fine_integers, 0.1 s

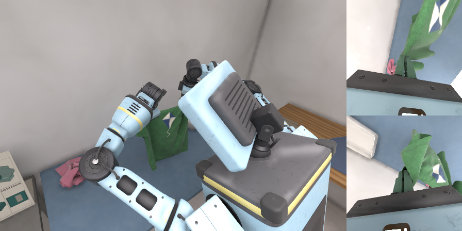R 571 -118 416, 29 2 -96, -69 70 -19, 2. L 568 112 411, 52 -12 -84, -85 -6 -52, 4. Base. Camera -63 443 911, 64 -51 -57, -61 -80 2
57054,-11831,41611,-11115,26393,-1415,250,56792,11216,41120,-19862,19270,-6856,405,0,0,0

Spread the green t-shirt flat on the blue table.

61865,-12010,41369,-9630,25989,-1129,18,61510,11363,41025,-19502,18827,-7357,579,5,-3,0
